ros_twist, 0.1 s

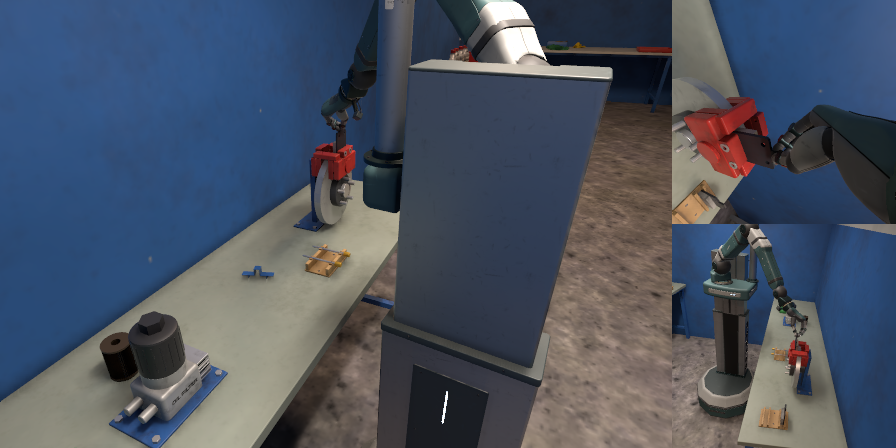R 415 544 341, 63 8 -77, -17 99 -3, 0, tips 15 41 124, 21 55 125, 4 54 125. Base. Camera -703 -100 671, 76 45 -46, 50 -86 -1

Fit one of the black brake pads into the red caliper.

twist: {linear: {x: -0.002, y: -0.001, z: -0.017}, angular: {x: -0.02, y: -0.01, z: 0.04}}
gripper: {position: 0.000}
thumb: {thumb_x: 0.000, thumb_y: 0.000, thumb_z: 0.000}
index: {index_x: 0.000, index_y: 0.000, index_z: 0.000}
middle: {middle_x: 0.000, middle_y: 0.000, middle_z: 0.000}
cmd_vel: {linear: {x: 0.000, y: 0.000}, angular: {z: 0.00}}
